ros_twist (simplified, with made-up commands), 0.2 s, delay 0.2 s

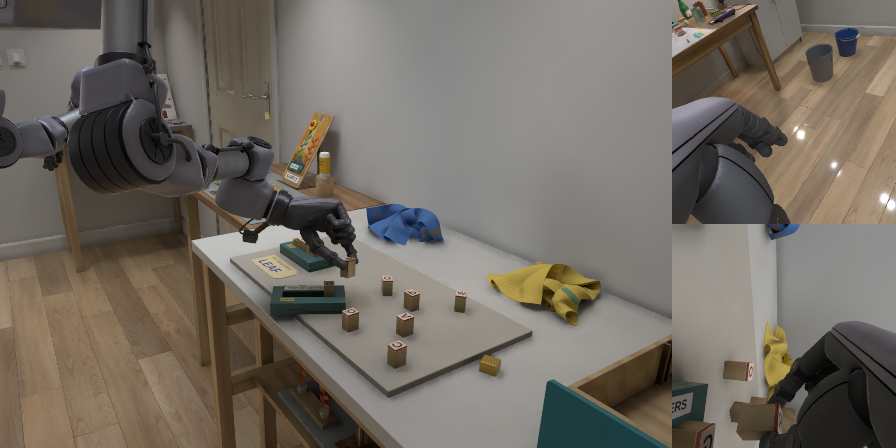R 232 -448 97, -16 -79 -60, 95 -30 13, 9, tips 15 27 124, 21 57 126, 5 45 63, -12 42 56, -28 40 51. L 319 349 175, 29 9 -95, 44 -90 5, 96, tips 15 12 123, 26 -105 124, 5 -106 125, -16 -106 122, -40 -102 103. Base. Camera -553 -830 458, 84 44 -32, 46 -89 0

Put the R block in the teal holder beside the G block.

right_twist: {linear: {x: -0.049, y: 0.055, z: 0.000}, angular: {x: 0.06, y: 0.13, z: 0.70}}
right_gripper: {position: 0.000}
right_thumb: {thumb_x: 0.000, thumb_y: 0.000, thumb_z: 0.000}
right_index: {index_x: 0.000, index_y: 0.000, index_z: 0.000}
right_middle: {middle_x: 0.000, middle_y: 0.000, middle_z: 0.000}
right_ring: {ring_x: 0.000, ring_y: 0.000, ring_z: 0.000}
right_little: {little_x: 0.000, little_y: 0.000, little_z: 0.000}
left_twist: {linear: {x: 0.000, y: 0.000, z: 0.000}, angular: {x: 0.00, y: 0.00, z: 0.00}}
left_gripper: {position: 0.096}
left_thumb: {thumb_x: 0.000, thumb_y: 0.000, thumb_z: 0.000}
left_index: {index_x: 0.000, index_y: 0.000, index_z: 0.000}
left_middle: {middle_x: 0.000, middle_y: 0.000, middle_z: 0.000}
left_ring: {ring_x: 0.000, ring_y: 0.000, ring_z: 0.000}
left_little: {little_x: 0.000, little_y: 0.000, little_z: 0.000}
cmd_vel: {linear: {x: 0.000, y: 0.000}, angular: {z: 0.00}}
